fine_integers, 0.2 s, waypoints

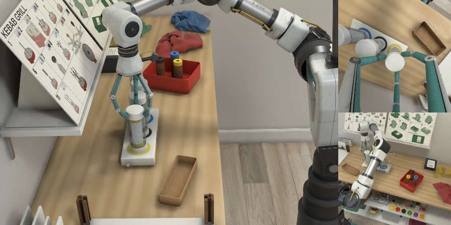R 631 0 182, 0 0 -100, 4 100 0, 55, tips 0 -34 199, 34 9 199, -24 23 199. Base. Camera 401 1331 1042, 8 -84 -54, -100 -6 -5
63109,37,18179,-591,-31393,-13,5499,0,-3373,19865,3368,867,19909,-2373,2318,19877,0,0,0

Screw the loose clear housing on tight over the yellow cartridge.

63009,51,18234,-785,-31381,-7,5687,0,-3459,19863,3432,1000,19904,-2510,2309,19874,-5,-2,-1
